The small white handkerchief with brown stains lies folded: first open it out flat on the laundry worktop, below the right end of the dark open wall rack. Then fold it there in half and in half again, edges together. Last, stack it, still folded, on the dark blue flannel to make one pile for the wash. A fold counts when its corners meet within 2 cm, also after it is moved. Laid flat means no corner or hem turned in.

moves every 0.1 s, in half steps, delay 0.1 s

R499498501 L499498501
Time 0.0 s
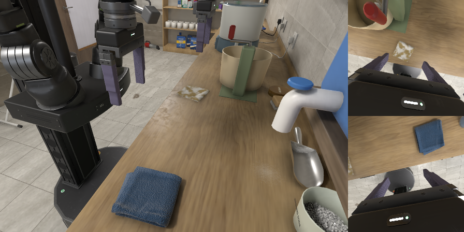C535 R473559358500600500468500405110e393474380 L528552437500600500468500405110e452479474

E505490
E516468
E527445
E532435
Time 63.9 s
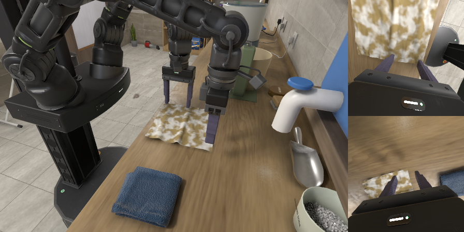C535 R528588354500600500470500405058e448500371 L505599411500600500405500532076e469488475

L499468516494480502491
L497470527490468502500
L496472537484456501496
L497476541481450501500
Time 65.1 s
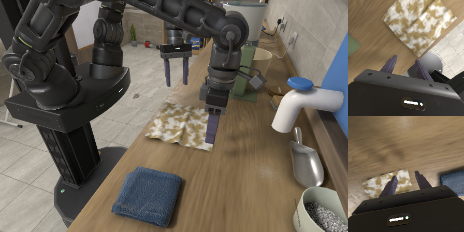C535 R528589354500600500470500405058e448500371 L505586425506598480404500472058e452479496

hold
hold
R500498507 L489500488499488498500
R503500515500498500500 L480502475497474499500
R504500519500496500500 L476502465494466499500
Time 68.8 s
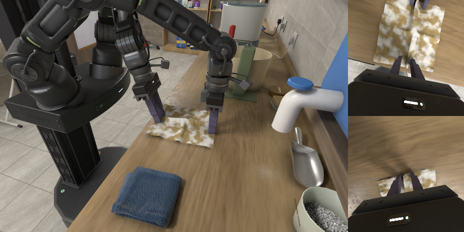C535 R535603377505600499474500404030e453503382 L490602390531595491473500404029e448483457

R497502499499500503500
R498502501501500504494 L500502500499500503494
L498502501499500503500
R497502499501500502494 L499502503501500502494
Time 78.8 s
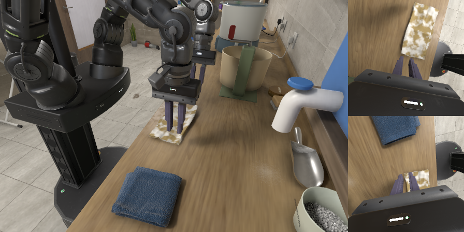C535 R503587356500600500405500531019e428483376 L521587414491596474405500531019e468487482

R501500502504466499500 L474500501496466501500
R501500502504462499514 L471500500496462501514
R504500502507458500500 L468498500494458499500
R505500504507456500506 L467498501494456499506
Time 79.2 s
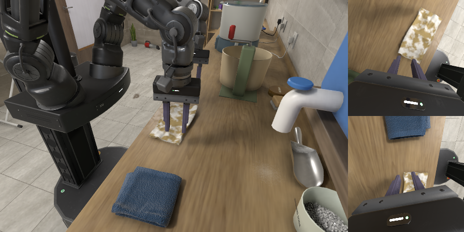C535 R503588357500600503400500508037e428484373 L516587413497595469400500508037e463483485

R504500502507454500500 L464500501494454499500
R504502502507452500506 L463500499494452499506
R504502502506452501500 L466500497494452499500
R503502505507452503506 L468500496494452499507
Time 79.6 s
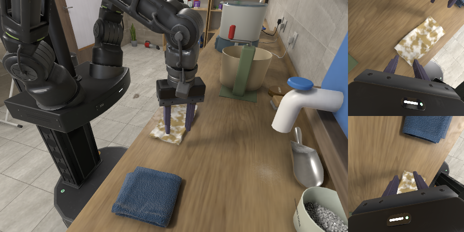C535 R504588357498600508403500477048e431486370 L510588413508594466403500477048e453479489

R505502507505452504500 L471500493496452498500
R505502507504454502507 L473502489496454498506
R503502508503458501500 L478502486497456499500
R504504512501460502500 L482502481500458500500
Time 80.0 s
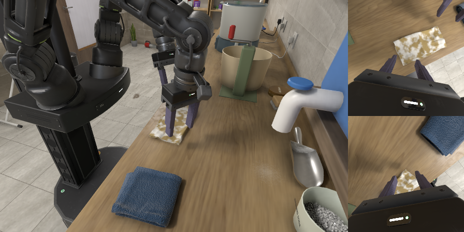C535 R506589358492599511420500440063e435490369 L503588412523592469419500441063e447477489

R508508529500460500500 L486506469500458500500
R513514550500462500500 L488514455500460500500e479500420
R517520571500464500500 L488520440500462500500
R521522587500464500500 L487522431499462498500
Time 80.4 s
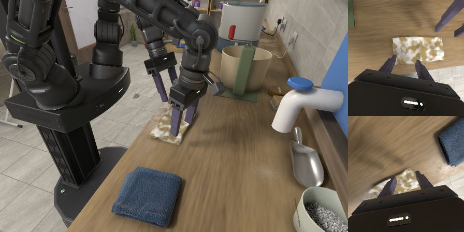C535 R508591364488599508442500419062e438491370 L500590404531592477441500419063e443476477

R522520585499468498500 L487520436499468498500
R517516571499476498500 L488518448500476500500
R510510542500486500500 L492510471498486501500
L497502492
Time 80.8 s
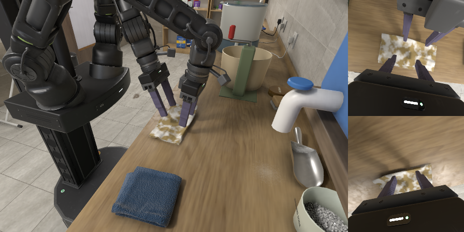C535 R513596382487599505463500407062e444494377 L497595390536592486463501407063e438480457

hold
hold
hold
R498498501
L499498503
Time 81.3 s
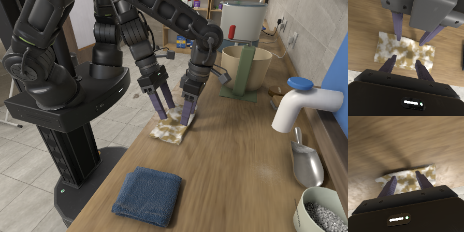C535 R513596383487599505465500406062e445495377 L497595389536592486465500406063e438480456

hold
L499498503
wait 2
R497508502497500492500 L498508501497500492500
R495520503495500486500 L498518501495500486500
R495524503498500490500 L494522502
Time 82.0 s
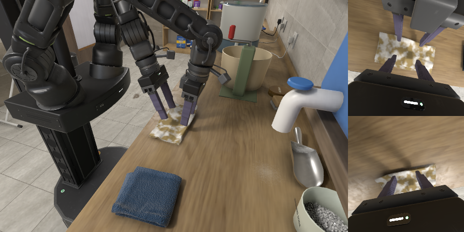C535 R513597383489599504465500406062e444494378 L498596390538591485465500406063e436481455

R498522501 L497522502498500497500
R500520500 L501520502499500498500
R498516501499500498493 L498516501499500498493
L498506501500500500500
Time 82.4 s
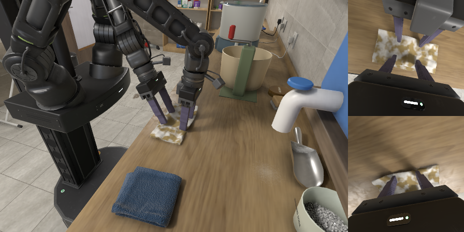C535 R513602383493600503465500406062e443493378 L497601390542589484465500406063e433482451

R498500501500500500490 L498500501500500500490
R500500500501500502490
R498500501501500502490 L499500503501500502490
R498500501501500502490 L499500503501500502490
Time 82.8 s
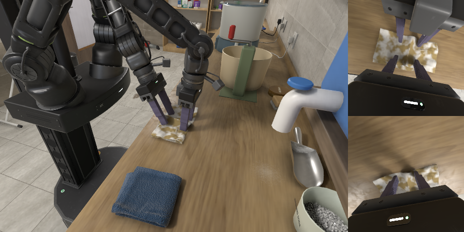C535 R513603383493600503465500406053e444494378 L497602389543589484465500407053e432483450

R498500501501500502490 L498500501501500502490
R498500501499500503490
R498500504499500503490 L498500501501500502494
R498500504501500502490
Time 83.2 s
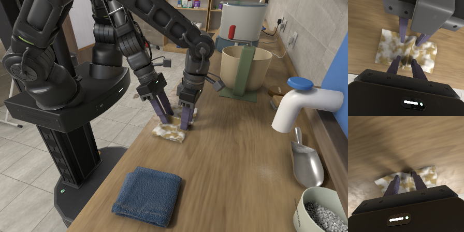C535 R513603383492600503465500407042e444494378 L497602390541590485465500406038e434482450

R498500501501500502491 L498500501499500503493
R498500501501500502500
R498500501501500502494 L499500503502500503494
R498500501502500503500
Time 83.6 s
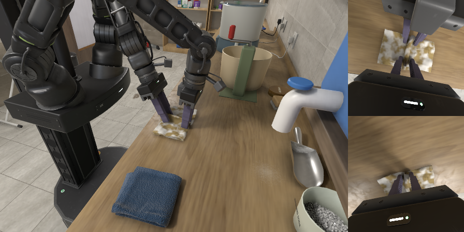C535 R513603383490599504465500407024e445495377 L497602390540590485465500406025e435482451

R498500501501500504494 L500500500499500503494
L500500500499500503500
R499500503501500502496 L498500501501500502495
hold
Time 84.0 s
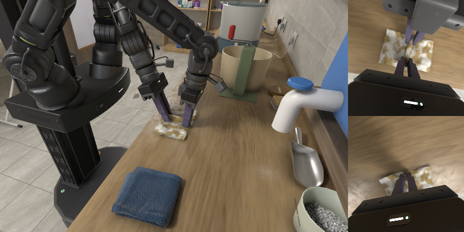C535 R513603383488599504464500407013e446496377 L497602390538591486465500406013e437482452

R498500501501500502495 L498500501501500502495
hold
hold
hold
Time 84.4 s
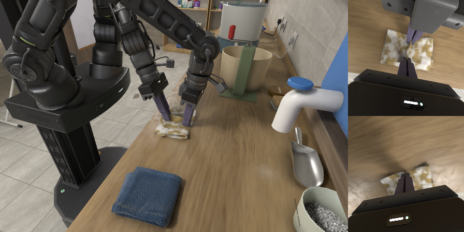C535 R513603383487599505464500407003e446496377 L497602390537592486465500406003e438483452

hold
R494470499500508500500 L497468502500508500500
R490436500500514500500 L495436506500516500500
R487414502500518500500 L492416510500518500500
R486410500498522501500 L492412510500520500500
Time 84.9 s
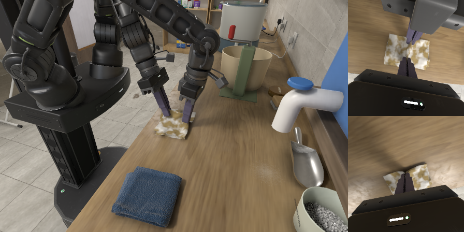C535 R512596383488599506459500409003e443493377 L497595390536592484459500409003e438480458

R484420499499524503500 L493420507500524500500
R483436497501524502500 L492436510501524502500
R480456499500526500500 L488456511501526502500
R474470501500528500500 L484470511500528500500
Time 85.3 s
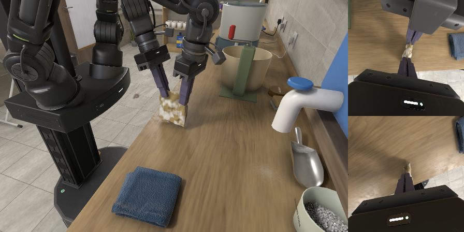C535 R509579383489599508444500417003e435488376 L495578392533592478444500417003e440476474

R468478503500532500500 L480478514500532500500
R463480503500534500500 L477480516500534500500
R458482502501534502500 L474482518500536500500
R455484505501536502500 L472484519500536500500
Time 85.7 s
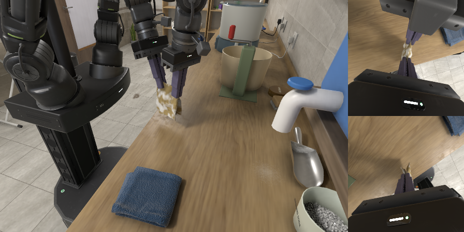C535 R502574383491599510426500433003e427483375 L491573395527592471426500433003e441475485

R453488506500538500500 L470488516500538500500
R451490507500538500500 L468490517500538500500
R451492507500538500500 L470492516500538500500
R450494508498538501500 L470496516501538502500
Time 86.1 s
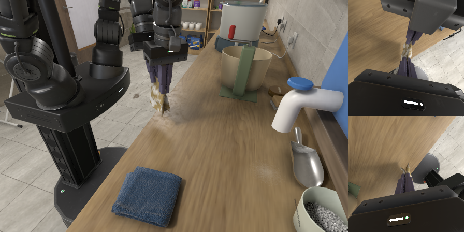C535 R492571384494599513410501456003e415479373 L485570399518592465410501456003e440476494

R448498509499538503500 L466500514501540502500
R445502511501540502500 L466502514500542500500
R440506515500544500500 L464506515500544500500
R435508516500546500500 L461508515500546500500
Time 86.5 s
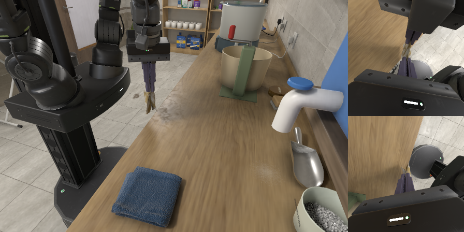C535 R481571386498599514401500485003e402477369 L479570402506592461401500485003e440476499

R438512516500544500500 L461514515500544500500
R444516514500540500500 L467516513500540500500
R458518510501532502500 L477520509500532500500
R473524507501524502500 L486526507500524500500
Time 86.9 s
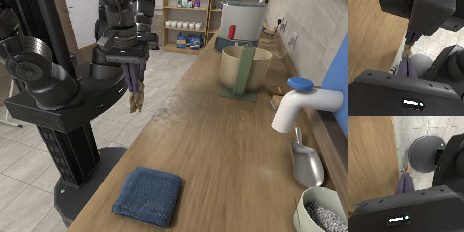C535 R468574389503599514402501518003e388479364 L471573405493592461402500518003e440476500

R488546504498514501500 L495546503500516500500
R502566499500508500500 L504566499500510500500
R510576498500506500500 L513578498
R518576495 L521576495500502500500
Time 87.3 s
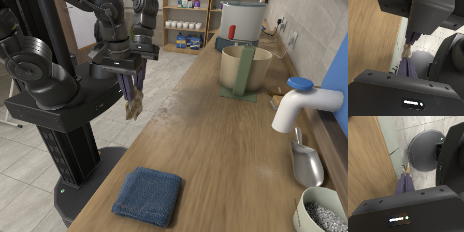C535 R465584390504599513405500530003e389479365 L469583405488592463405500531003e444476494

R540556487 L541556486
R561534480 L563532478
R581520473 L579520474e541518447
R589514470 L590514472e541524447
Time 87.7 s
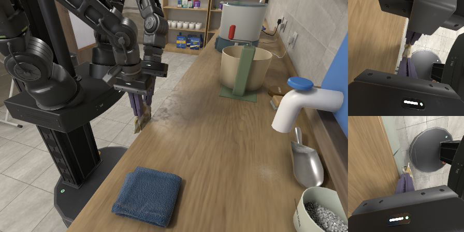C535 R474597387504599513405499531003e405478369 L479596402487592463405499532003e453479482

R586510472e574518519 L586510472
R578506475e565518516 L575506475
R570502478 L569504477
R565502477 L566504479
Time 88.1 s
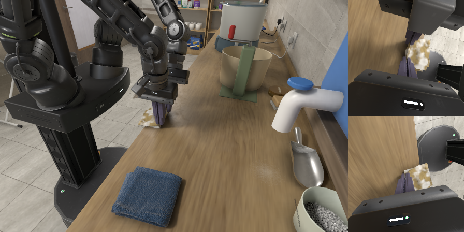C535 R493600380504599513405499531003e422482373 L497599396487592463405499532003e462484471

R555502481 L555502481
R543502488 L541502486
R523500494 L522500492
hold
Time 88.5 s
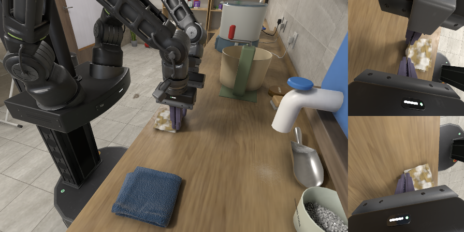C535 R505601376504599513405499531003e432486374 L510600392487592463405499532003e468490466

hold
hold
hold
R498500501500502500519 L499500503500500500520
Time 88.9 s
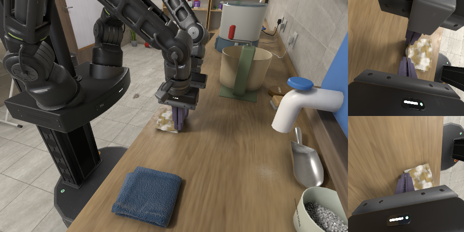C535 R506601376504599513405500531003e432487374 L511600391487592463405500532003e469490466

hold
R498498501 L498498501
hold
hold
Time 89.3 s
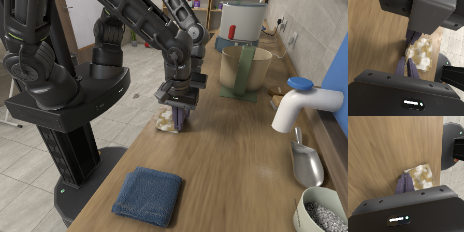C535 R506601376504599513405500532007e433487374 L511600391487592463405500532015e469490466

hold
hold
hold
R500498500 L500498500
R506498498 L506498498
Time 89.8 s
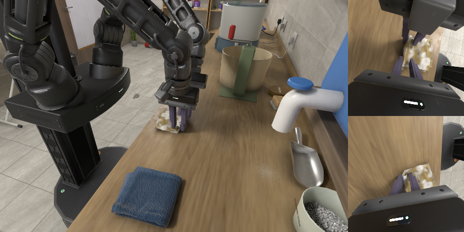C535 R506601376504599513405500532022e432487374 L511600391487592463405500532023e469490466

R514498495 L514498495
R522498492 L523498494
R526498492 L526498492
R522498492 L522498492
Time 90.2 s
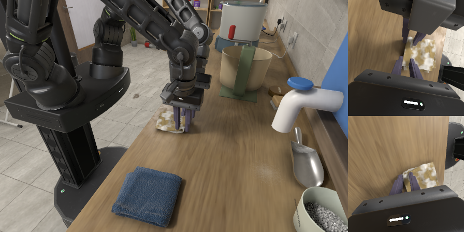C535 R509600375504599513405500532022e435488374 L514599390487592463405500532023e470492465

R515496494 L518494497
R502484496 L511486519
R489472495 L507474541
R480460492 L505462567
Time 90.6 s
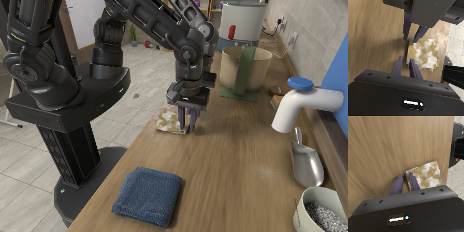C535 R513598373504599513405500532022e437489374 L519598392487592463405500532023e472493464

R476452490 L506454586
R476454490 L506456583
R480462492 L505464567
R489478495 L503480539
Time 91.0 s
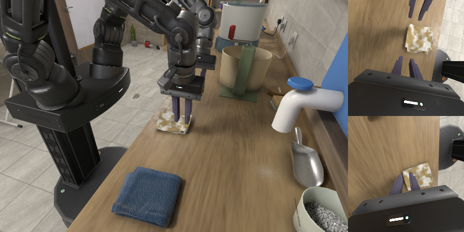C535 R508589371505599513405500532022e430485372 L520588409488592463405500531023e468487476

R494492499 Le496498498
hold
hold
R499498491498486501505 L486500497503488498504
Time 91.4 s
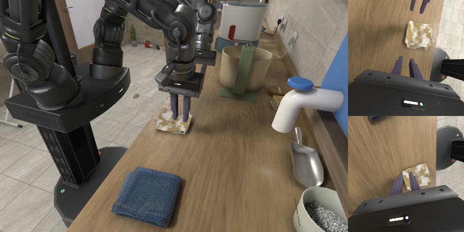C535 R507587370504599513405500532022e428484372 L521587412487592463405500532023e466486479

R502496482496472501510 L475500495508476497509
R502496474493466500500 L469500494512468496500
R501496470493462500510 L467502494515462497513
R500496468493458500500 L461504493516460499500
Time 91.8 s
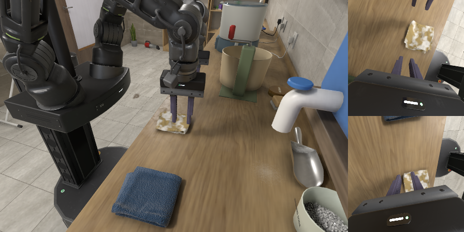C535 R508587366501599510401500512036e429485371 L516588411496595468401500513025e461483479

R502496467491456501504 L461504493516458501511
R503496469490456500500 L461504493516458501500
R504496471492456498505 L463504492516460501505
R502498474493456497500 L464504491514464503500
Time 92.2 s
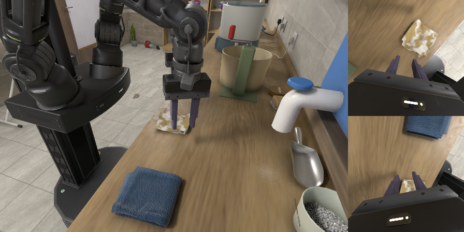C535 R508586359499600504402500478045e431487370 L508589409504598479402500481045e453479475

R502498479493456497500 L469504490512468504500
R502498482495456496500 L470506489511472505500
R503498486495456496500 L472508488509474506500
R503498486496454498500 L473512485508476504500
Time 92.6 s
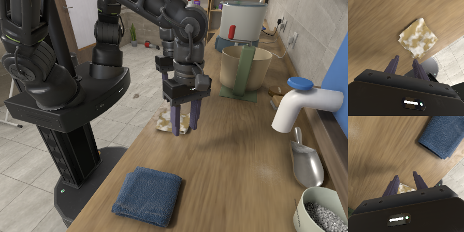C535 R509586354500600500413500450046e431488368 L502590407505599488408500461045e448479468

R502498489496452498500 L474514484508478504500e486508459
R503498491498452497500 L476514483508480504500
R503498491498454497500 L476514483505482504500
R502498492498458497500 L479514483505482504500
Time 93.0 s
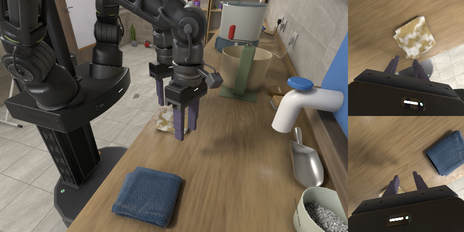C535 R510586351503600498440500420046e430488366 L496593402503600496417500444045e445481459

R500498493498462497500 L480514485505484504500
R501498494498468497500 L482510488504488502500
R502498496499474498500 L487508492502490503500
R500498500499486498500 L492504496
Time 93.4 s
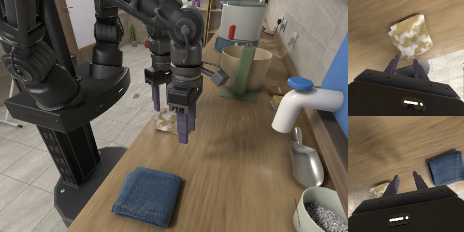C535 R511586349506600498464500407046e429488364 L492596399501600500424501435045e444483454

R498498501500496500500
R498498501
hold
hold
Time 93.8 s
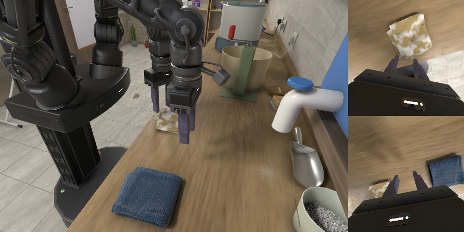C535 R511586349506600498468500405046e429488363 L491597399500600500425500434045e444484452

hold
R498498504
hold
hold
R499498503
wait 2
L498502504500496500497
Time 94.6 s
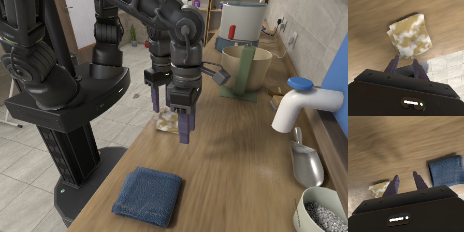C535 R511586349506600498468500405046e429488364 L491597399500600500425500434045e444483452

L498504504500492500500
L501504504500490500500
L501506504500492500494
L499508506500492500500
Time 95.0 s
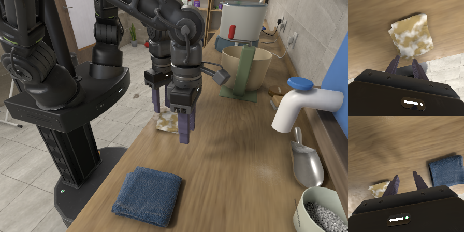C535 R511586349506600498468500405046e429488364 L491598399500600500428500431042e444484452

L498508504500494500500
L498512504
L499518503
L498520501
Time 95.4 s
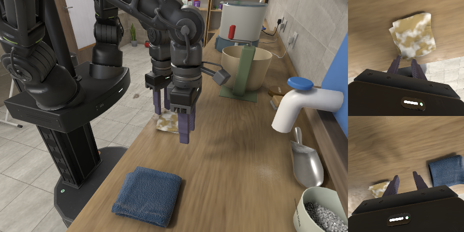C535 R511586349506600498468500405046e429488364 L491601400500600500431500428036e444484451

L498516501499500498496
hold
L499500503
hold
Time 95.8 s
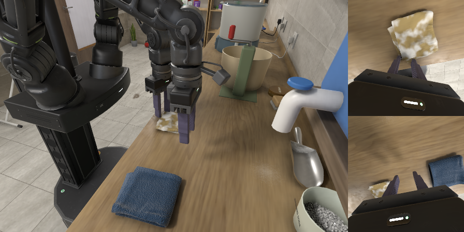C535 R511586349506600498468500405046e429488364 L491603399500600500431500428032e444485450

hold
hold
L499500503500500500497
L501500504
L503500505500500500497
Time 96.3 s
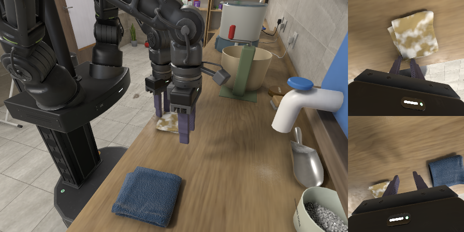C535 R511586349506600498468500405046e429488364 L492603400500600500431500428029e445485450

L505500507
L502500506500500500496
L502500506
L502500506500500500497
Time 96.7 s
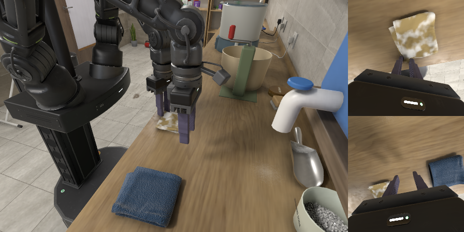C535 R511586349506600498468500405046e429488364 L492603400500600500431500428023e445485450

L502500506
L501500504500500500497
hold
hold
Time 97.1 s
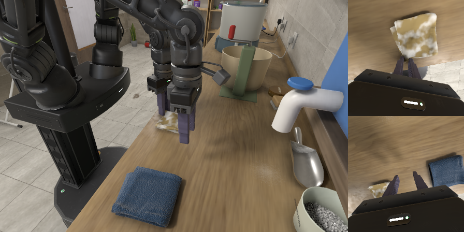C535 R511586349506600498468500405046e429488364 L493603401500600500431500428017e445485450

L499490503
L499478503
L498466501
L499462503500500500503
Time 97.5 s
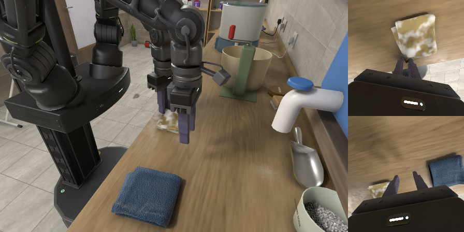C535 R511586349506600498468500405046e429488364 L493600401500600500431500428017e445484452

L502462513495506496500
L505464528492516491500
L507466546485526486500
L511468558480532485500
